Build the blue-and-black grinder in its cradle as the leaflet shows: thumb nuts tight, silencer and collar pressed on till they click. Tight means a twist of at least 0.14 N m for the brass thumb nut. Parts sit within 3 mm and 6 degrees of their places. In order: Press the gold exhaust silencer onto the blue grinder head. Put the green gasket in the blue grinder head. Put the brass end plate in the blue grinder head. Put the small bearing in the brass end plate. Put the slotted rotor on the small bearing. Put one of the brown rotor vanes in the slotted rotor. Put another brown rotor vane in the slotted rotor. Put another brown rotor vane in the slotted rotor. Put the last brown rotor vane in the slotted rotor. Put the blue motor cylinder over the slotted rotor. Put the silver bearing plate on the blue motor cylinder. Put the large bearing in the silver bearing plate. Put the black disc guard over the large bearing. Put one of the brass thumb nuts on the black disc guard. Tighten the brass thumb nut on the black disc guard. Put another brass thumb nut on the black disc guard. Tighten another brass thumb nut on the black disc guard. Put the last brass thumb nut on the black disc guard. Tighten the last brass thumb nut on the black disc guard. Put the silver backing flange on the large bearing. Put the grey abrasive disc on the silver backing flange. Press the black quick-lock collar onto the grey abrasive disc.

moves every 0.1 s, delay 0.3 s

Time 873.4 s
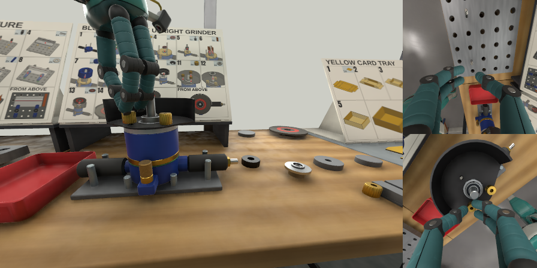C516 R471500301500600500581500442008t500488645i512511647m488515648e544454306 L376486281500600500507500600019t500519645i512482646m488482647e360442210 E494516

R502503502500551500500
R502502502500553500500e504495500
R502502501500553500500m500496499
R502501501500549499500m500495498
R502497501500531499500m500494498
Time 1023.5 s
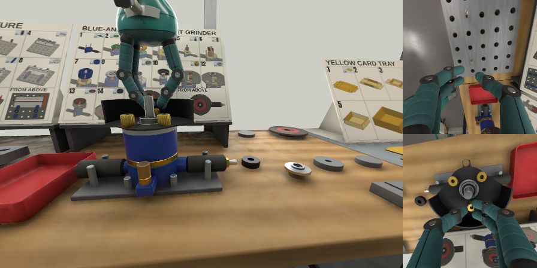C516 R477500314500600500400500492006t500488645i512511647m488511647e550444305 L376486281500600500507500600019t500519645i512482646m488482647e360442210 E494516

R501507500500507500500e502500500
R501504499500533500500e501495499
R501503499500548500500m500501500e501495499
R500503498500553499500
R500501499500543499500
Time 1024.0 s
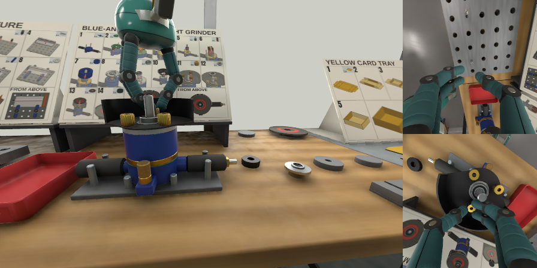C516 R476501314500600500417500444006t500488645i512511647m488511647e550447305 L376486281500600500507500600019t500519645i512482646m488482647e360442210 E494516

R500497499500522500500e501492498
R501495500500495500500
R501496501500468500500m500498499
R500499502499452500500m500499500
R499500502500448500500e498508502
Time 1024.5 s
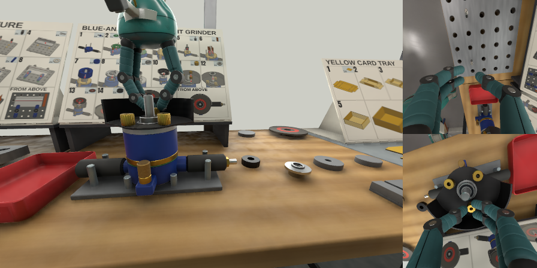C516 R476500314500600500401500514007t500488645i512511647m488512647e550443304 L376486281500600500507500600019t500519645i512482646m488482647e360442210 E494516

R499502501500459500500
R500506501500480500500
R500507500500507500500
R501505499500533500500e500495499
R501503499500548500500e501491498
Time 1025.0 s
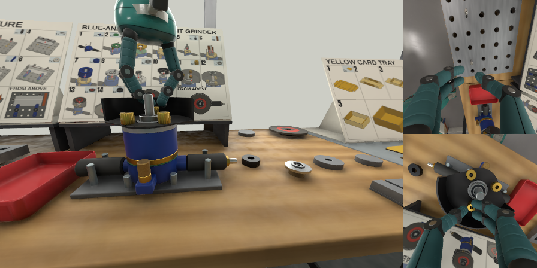C516 R477500314500600500418500443006t500488645i512511647m488511647e550446305 L376486281500600500507500600019t500519645i512482646m488482647e360442210 E494516

R501503499500553500500
R500501499500542500500
R500496499500522499500
R500495500500495499500
R500497501500468500500
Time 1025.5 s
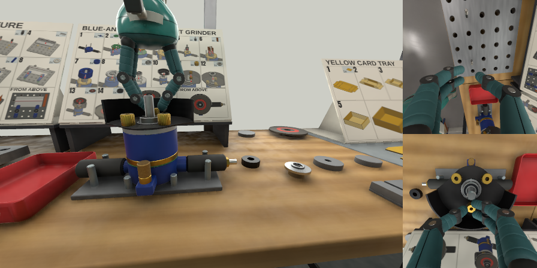C516 R476501314500600500401500485007t500488645i512511646m488512647e551445305 L376486281500600500507500600019t500519645i512482646m488482647e360442210 E494516

R500499502499452501500e502504501
R500500502499448500500
R500502501500459500500
R500507500500480500500
R500507500500507500500
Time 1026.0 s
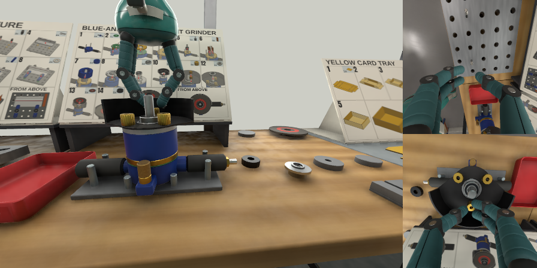C516 R477500314500600500404500472006t500488645i512511647m488511647e550445305 L376486281500600500507500600019t500519645i512482646m488482647e360442210 E494516

R501504499500533500500
R501503499500549500500e501494499
R500503499500553499500
R500500499500542499500
R500496499500522500500
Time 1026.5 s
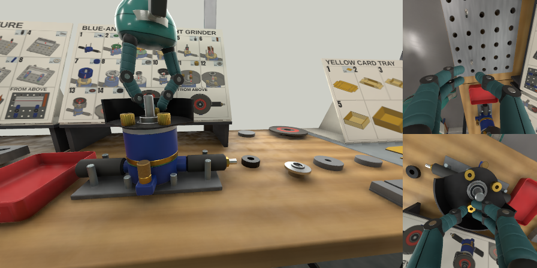C516 R476501314500600500409500458006t500488645i512511646m488512647e550447305 L376486281500600500507500600019t500519645i512482646m488482647e360442210 E494516

R501495500500495500500m500498499
R501496501500468500500e501501500
R500499502500452500500m500499500e499504501
R499500502500448500500
R500502501500459500500
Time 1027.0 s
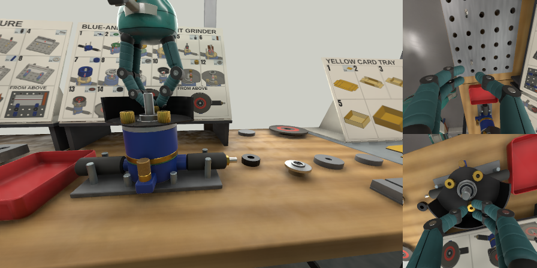C516 R477499314500600500400500507006t500488645i512511647m488511647e550444305 L376485281500600500507500600019t500519645i512482646m488482647e360442210 E494516

R500499501500480500500
R500500500500495500500
hold
R500500500
R500502500e500496499
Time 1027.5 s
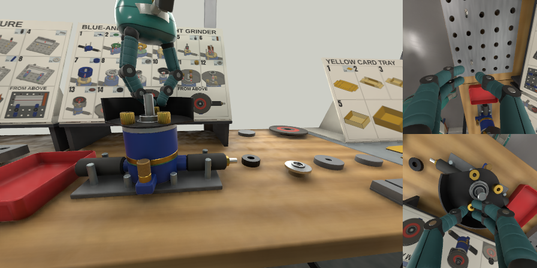C516 R477499315500600500421500439006t500488645i512511647m488511647e550447305 L376486281500600500507500600019t500519645i512482646m488482647e360442210 E494516

R500506500e500500500
R500507500500512500500e500500500
R501505499500533500500
R501503499500548500500
R500503498500553499500
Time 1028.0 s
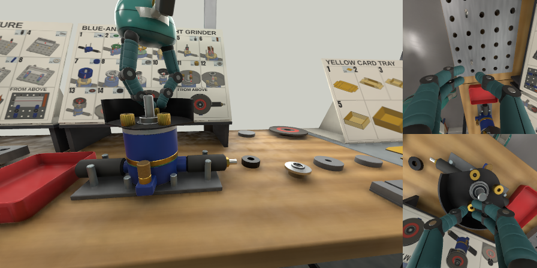C516 R476501315500600500421500439006t500488645i512511647m488511647e550447305 L376486281500600500507500600019t500519645i512482646m488482647e360442210 E494516

R500501499500542499500
R500497499500520500500m500500499
R501495500500494500500e502496499
R501496501500468500500e500500500
R500499502500452500500e499504501
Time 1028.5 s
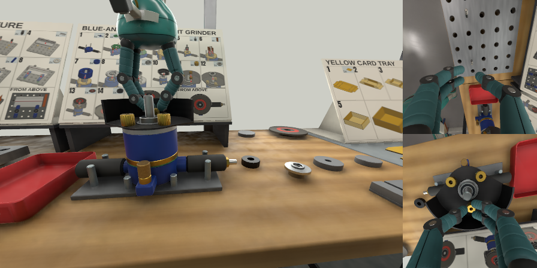C516 R476501314500600500400500509007t500487646i512511646m488511647e550445305 L376486281500600500507500600019t500519645i512482646m488482647e360442210 E494516

R499500502500448500500m500500501
R499502501500459500500
R500506500500480500500
R500507500500507500500
R501504499500533500500e501495499
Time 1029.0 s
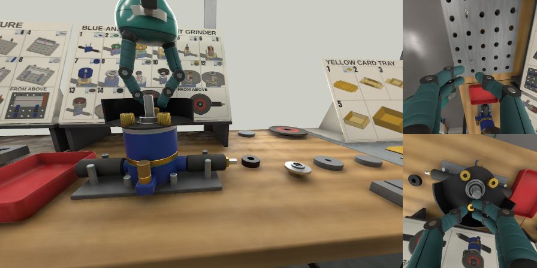C516 R477500314500600500411500454006t500488645i512511647m488511646e550446305 L376486281500600500507500600019t500519645i512482646m488482647e360442210 E494516

R501503499500548500500e501494499
R500503499500553500500
R500500499500542499500m500499499
R500496499500522499500
R500495500500495500500m500498499e500496499
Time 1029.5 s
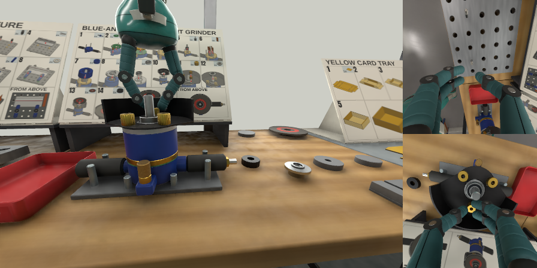C516 R477501314500600500403500476007t500488645i512511646m488512647e550446305 L376486281500600500507500600019t500519645i512482646m488482647e360442210 E494516

R500496501500468501500e500500500
R500499502499452501500e500504501
R500500502499448500500
R500503501500459500500
R500506501501480500500
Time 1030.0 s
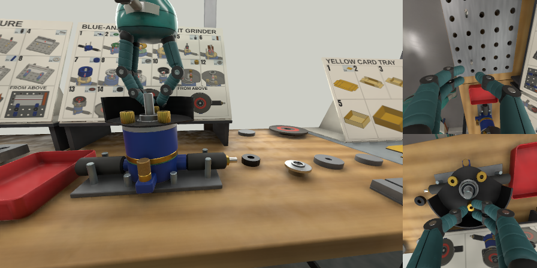C516 R477499314500600500400500492006t500488645i512511647m488511646e550444305 L376485281500600500507500600019t500519645i512482646m488482647e360442210 E494516

R500507500500507500500
R501505499500533500500m500501500
R501503499500548499500e502492498
R500503498500553499500m500500501
R500501499500542499500
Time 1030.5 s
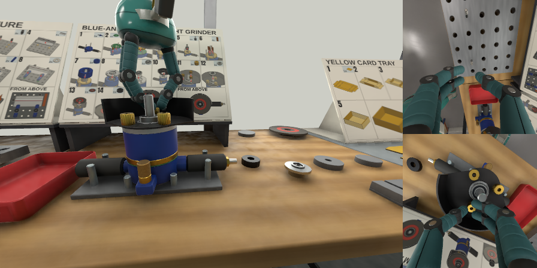C516 R476501314500600500417500444006t500488645i512511647m488510646e550448306 L376486281500600500507500600019t500519645i512482646m488482647e360442210 E494516

R500496500500521500500
R500495500500495500500
R501496501500469500500
R500499502500453500500e499504501
R500500502500448501500
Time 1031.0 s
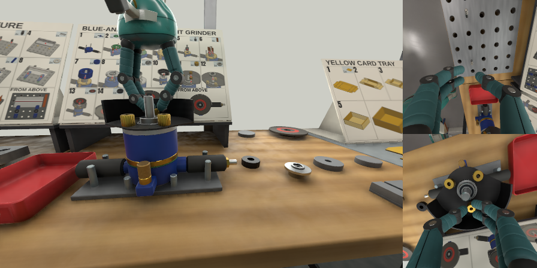C516 R476501314500600500401500512007t500487645i512511647m488512647e550445305 L376486281500600500507500600019t500519645i512482646m488482647e360442210 E494516

R499502501500459501500
R500506501500480500500
R500507500500506499500
R501505499500532499500e499495499
R501504499500549500500m500500499
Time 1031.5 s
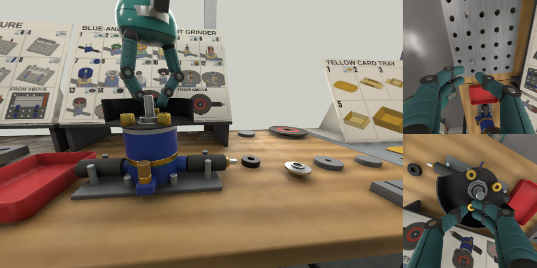C516 R477500314499600500418500443006t500488645i512511647m488511647e550448305 L376486281500600500507500600019t500519645i512482646m488482647e360442210 E494516

R501503498500554500500
R500500499500542499500
R500496500500521499500
R500495500500495500500
R500496501500469501500e502500500
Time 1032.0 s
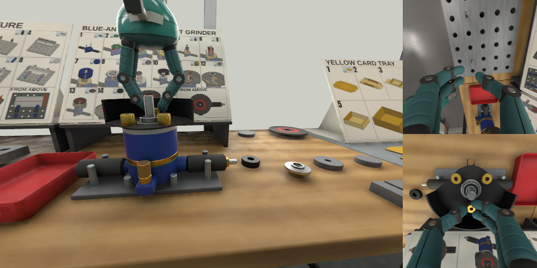C516 R477501314500600500400500496007t500488645i512510646m488512647e551446305 L376486281500600500507500600019t500519645i512482646m488482647e360442210 E494516

R500499502500452500500m500499500e499504501
R500500502500447500500
R500503501499459500500
R500505501500480500500
R500507500500507500500e500500500
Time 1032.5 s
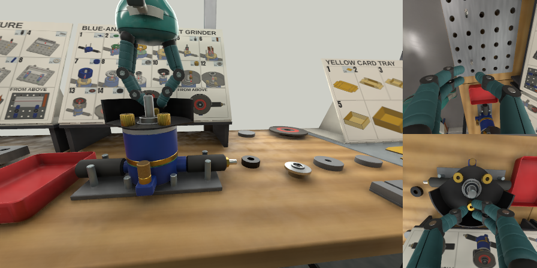C516 R477499314500600500404500472006t500488645i512511647m488511646e550446305 L376486281500600500507500600019t500519645i512482646m488482647e360442210 E494516

R500504499500533500500e501495499
R501503499500549500500e500494499
R500503498500554499500
R500501499500542499500m500500501
R500496499500521500500
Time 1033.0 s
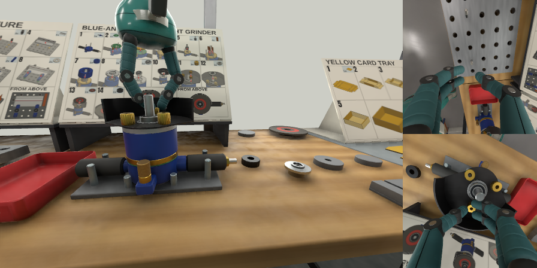C516 R476501314500600500409500458006t500488645i512510646m488511646e550447306 L376486281500600500507500600019t500519645i512482646m488482647e360442210 E494516

R501495500500495500500
R501497501500468500500e499500500
R500499502500452500500
R499500502500448501500
R499503501500459500500m500500499
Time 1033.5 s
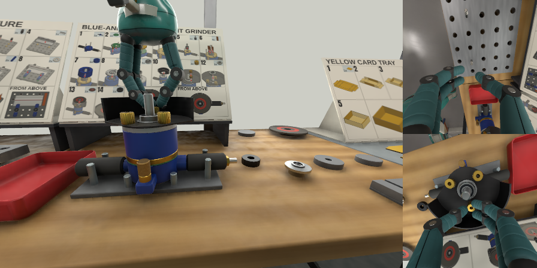C516 R477499314500600500400500507006t500488645i512511647m488511647e550445305 L376486281500600500507500600019t500519645i512482646m488482647e360442210 E494516

R500506501500480500500
R500507500500507500500e501500500
R501504499500533500500e501494499
R501503499500548499500e500494499
R500503499500553499500
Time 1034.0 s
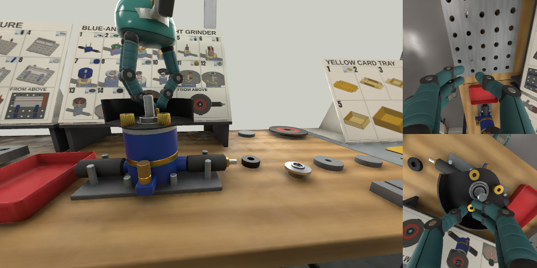C516 R476501314500600500421500439006t500488645i512511647m488511646e550449306 L376486281500600500507500600019t500519645i512482646m488482647e360442210 E494516

R500500499500543499500
R500496499500522500500m500499501
R500495500500495500500
R501496501500468500500e502501500
R500499502500452500500e499504501
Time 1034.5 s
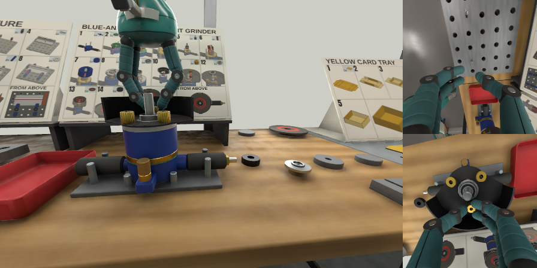C516 R476500314500600500400500503007t500487645i512510646m488511646e550445305 L376485281500600500507500600019t500519645i512482646m488482647e360442210 E494516

R499500502500447501500
R499501501500459500500e501506501
R500499501500480500500
hold
hold
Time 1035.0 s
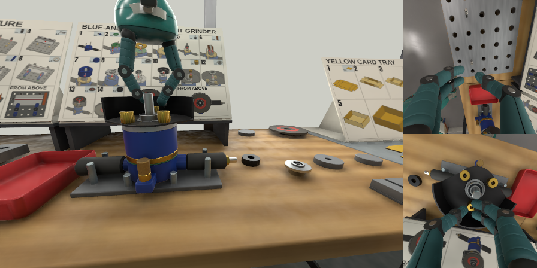C516 R476499315500600500411500454006t500488645i512511647m488511647e550447306 L376485281500600500507500600019t500519645i512482646m488482647e360442210 E494516

hold
R501504500
R501508499500504500500
R501506499500522500500
R501504499500542499500m500501500e500495499
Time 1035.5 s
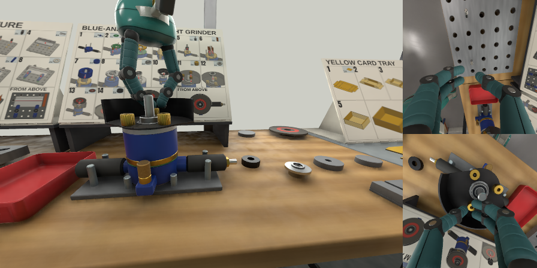C516 R477500315500600500421500439006t500488645i512511647m488511647e550448305 L376486281500600500507500600019t500519645i512482646m488482647e360442210 E494516

R501504498500551499500e501491498
R501503498500550499500m500500499
R501499499500532500500
R500495500500508500500
R500495501499480500500i500501500m500498499
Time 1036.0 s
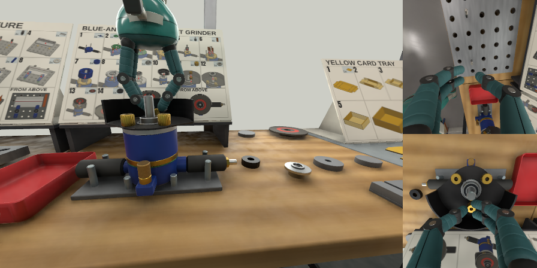C516 R477501314500600500400500495007t500488645i512510646m488512647e551446305 L376486281500600500507500600019t500519645i512482646m488482647e360442210 E494516

R500498501499459500500m500498500
R500500501500449500500m500499500e501505501
R500501501500451500500
R500505501500469500500
R500508500500492500500m500500501
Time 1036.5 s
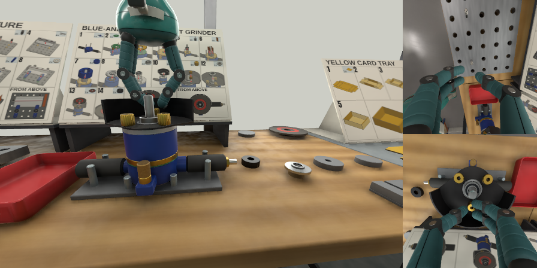C516 R477500314500600500404500473006t500488645i512511647m488511646e550447305 L376486281500600500507500600019t500519645i512482646m488482647e360442210 E494516

R501506499500520500500
R501503499500542500500
R501503498500552499500e499494499
R501502498500551499500
R501498499500533499500
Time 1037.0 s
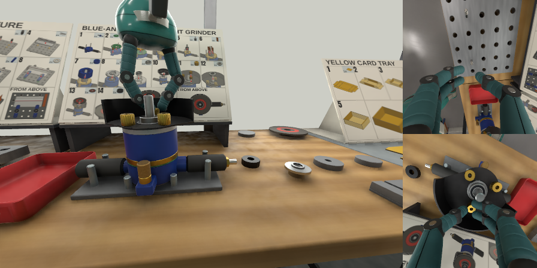C516 R477501314499600500409500458007t500488645i512511646m488512647e551449306 L376486281500600500507500600019t500519645i512482646m488482647e360442210 E494516

R500495500500509500500
R500496501500480500500i500499500m500496498e501497499
R501498501500458500500m500497499
R500499501500449500500m500499499
R499502501499451500500
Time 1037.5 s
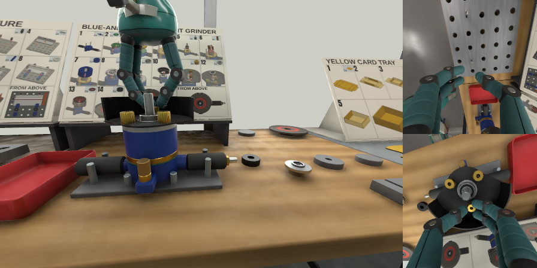C516 R477500314500600500400500508007t500488645i512511646m488512647e550445305 L376485281500600500507500600019t500519645i512482646m488482647e360442210 E494516

R500505500499469500500m500501500
R501508500500493500500
R502508499500520499500m500503502e500499500
R501504498500542499500e500495499
R501503498500552499500i500501500e501492498
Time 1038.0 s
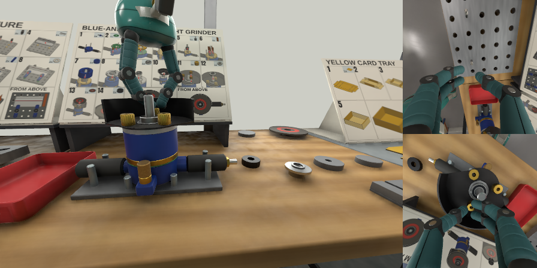C516 R476500314500600500420500440005t500488645i512511646m488509645e550449306 L376486281500600500507500600019t500519645i512482646m488482647e360442210 E494516

R501502499500551500500i500501501
R501499499500533500500i500502501
R501496500500509500500
R500495501500481500500
R500497501500458500500m500497499
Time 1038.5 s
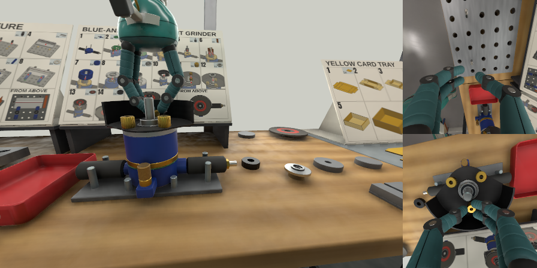C516 R477502314500600500400500510007t500488645i512510646m488513647e551447305 L376487281500600500507500600019t500519645i512482646m488482647e360442210 E494516

R500500501500449500500i500499500e500504501
R500501502500451500500
R500504502500469500500
R500507500500492500500
R500506499500520500500
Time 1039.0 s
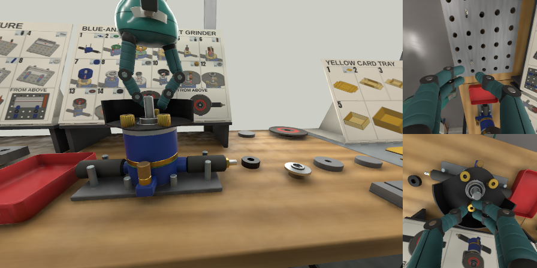C516 R477500314500600500407500463007t500488645i512512647m488512647e551448305 L376487281500600500507500600019t500519645i512482646m488482647e360442210 E494516

R501504499500542499500
R501504499500552499500i500501500e500495499
R501503498500551500500e502491498
R501499499500533500500i500502500
R501496500499509500500
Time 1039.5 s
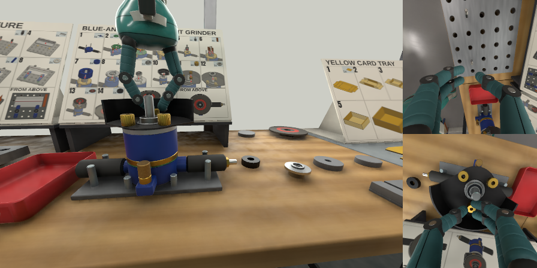C516 R477501314500600500403500476006t500488645i512510646m488511647e550449306 L376486281500600500507500600019t500519645i512482646m488482647e360442210 E494516

R500496501499481500500
R500497501500459500500m500498499
R500500501500449500500
R500501501500450500500i500499500
R500504501500469500500e500504501
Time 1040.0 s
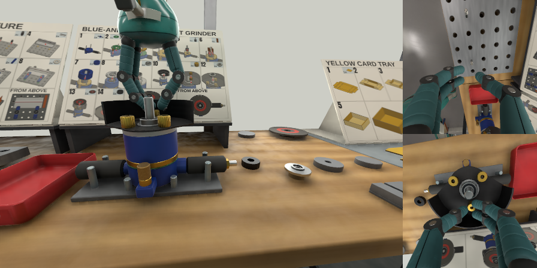C516 R477501314500600500400500500006t500488645i512512646m488511647e551447305 L376487281500600500507500600019t500519645i512482646m488482647e360442210 E494516

R500507500500493500500e501500500
R501506499500520500500
R501504498500542500500
R501504498500552499500
R501502498500551499500m500500501e499494499
